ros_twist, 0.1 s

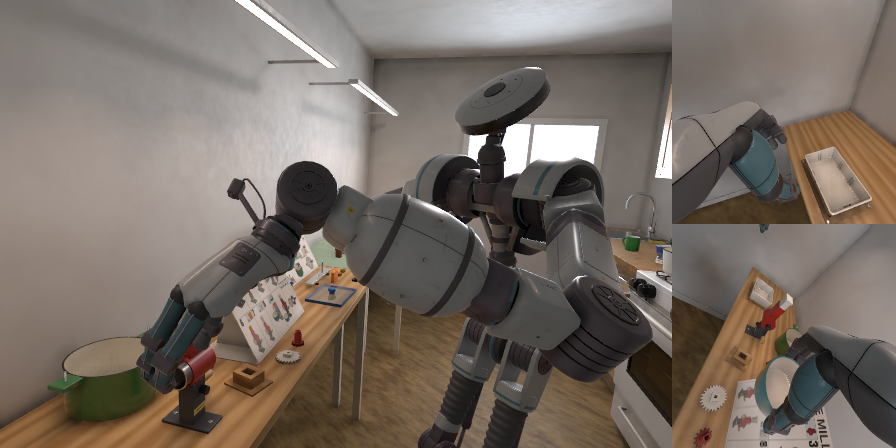R 566 -286 1160, 10 -17 -98, 90 44 1, 100, tips 22 -2 154, 30 117 155, 6 120 154. L 913 300 1202, 31 -29 -90, -69 -72 -1, 68, tips 21 -14 153, 30 -102 155, 6 -102 155. Base. Camera 976 801 1453, -47 -87 -17, -88 47 4

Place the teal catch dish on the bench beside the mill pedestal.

right_twist: {linear: {x: 0.054, y: 0.272, z: -0.070}, angular: {x: -0.01, y: 0.01, z: -0.44}}
right_gripper: {position: 0.085}
right_thumb: {thumb_x: 0.000, thumb_y: 0.000, thumb_z: 0.000}
right_index: {index_x: 0.000, index_y: 0.000, index_z: 0.000}
right_middle: {middle_x: 0.000, middle_y: 0.000, middle_z: 0.000}
left_twist: {linear: {x: 0.000, y: 0.000, z: 0.000}, angular: {x: 0.00, y: 0.00, z: 0.00}}
left_gripper: {position: 0.068}
left_thumb: {thumb_x: 0.000, thumb_y: 0.000, thumb_z: 0.000}
left_index: {index_x: 0.000, index_y: 0.000, index_z: 0.000}
left_middle: {middle_x: 0.000, middle_y: 0.000, middle_z: 0.000}
cmd_vel: {linear: {x: 0.000, y: 0.000}, angular: {z: 0.00}}
